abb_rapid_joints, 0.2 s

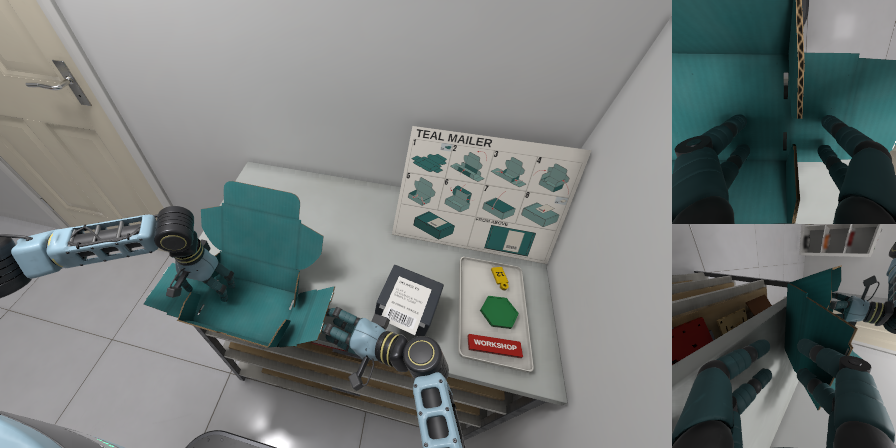R joints -11 57 -8 102 121 -56 -97, 420 -222 848, 27 86 -43, -3 45 89, 28, tips 18 -22 131, 19 22 131, -19 22 131, -19 -22 131. L joints 60 30 -76 96 65 -91 -28, 454 89 826, 0 0 -100, 2 100 0, 78, tips 19 47 131, 19 -47 132, -19 -47 132, -19 47 131. Torso joints 686. Base. Camera 148 -316 1548, 61 17 -78, 25 -97 -1
T_ROB_R: MoveAbsJ [-11.0,57.3,-8.5,101.6,120.7,-56.5,-96.7], vmax, fine, tool0;
T_ROB_R: g_MoveTo 27.6;
T_ROB_R: Set_thumb [18.4,-21.9,130.8];
T_ROB_R: Set_index [18.6,21.8,131.1];
T_ROB_R: Set_middle [-18.6,22.3,131.0];
T_ROB_R: Set_ring [-18.6,-21.6,131.3];
T_ROB_L: MoveAbsJ [60.4,29.9,-76.4,96.2,64.6,-90.9,-28.4], vmax, fine, tool0;
T_ROB_L: g_MoveTo 77.6;
T_ROB_L: Set_thumb [18.6,47.0,131.5];
T_ROB_L: Set_index [18.6,-46.8,131.6];
T_ROB_L: Set_middle [-18.6,-47.0,131.5];
T_ROB_L: Set_ring [-18.6,47.0,131.5];
Set_torso [685.7];
Set_base [0.0,0.0,0.0];

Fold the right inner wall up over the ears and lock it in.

T_ROB_R: g_MoveTo 28.2;
T_ROB_R: Set_thumb [18.4,-22.8,130.9];
T_ROB_R: Set_index [18.6,23.1,131.2];
T_ROB_R: Set_middle [-18.6,22.6,131.6];
T_ROB_R: Set_ring [-18.6,-22.6,131.3];
T_ROB_L: MoveAbsJ [60.2,31.2,-76.1,98.0,64.6,-90.9,-28.0], vmax, fine, tool0;
T_ROB_L: g_MoveTo 63.5;
T_ROB_L: Set_thumb [18.6,37.8,131.4];
T_ROB_L: Set_index [18.6,-33.2,131.0];
T_ROB_L: Set_middle [-18.6,-33.4,131.0];
T_ROB_L: Set_ring [-18.6,33.4,130.9];
Set_base [0.1,0.0,0.0];
